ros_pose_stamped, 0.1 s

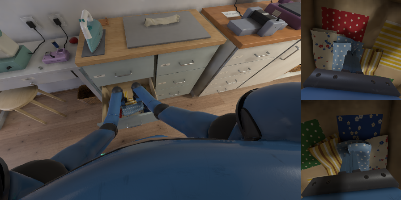R 534 -13 420, -14 0 -99, -99 -3 14, 3. L 529 131 420, -14 0 -99, 99 3 -14, 3. Base. Camera 94 -15 1274, 46 -11 -88, -23 -97 0
right_pose: {position: {x: 0.5339, y: -0.0130, z: 0.4202}, orientation: {x: 0.715, y: -0.695, z: -0.052, w: 0.049}}
right_gripper: {position: 0.0028}
left_pose: {position: {x: 0.5290, y: 0.1311, z: 0.4203}, orientation: {x: -0.694, y: -0.717, z: 0.049, w: 0.048}}
left_gripper: {position: 0.0027}
base: {forward: 0.0000, left: 0.0000, turn_left: 0.000}

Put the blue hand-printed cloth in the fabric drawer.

right_pose: {position: {x: 0.5422, y: -0.0129, z: 0.4089}, orientation: {x: 0.714, y: -0.696, z: -0.052, w: 0.047}}
right_gripper: {position: 0.0000}
left_pose: {position: {x: 0.5373, y: 0.1312, z: 0.4089}, orientation: {x: -0.691, y: -0.720, z: 0.049, w: 0.048}}
left_gripper: {position: 0.0000}
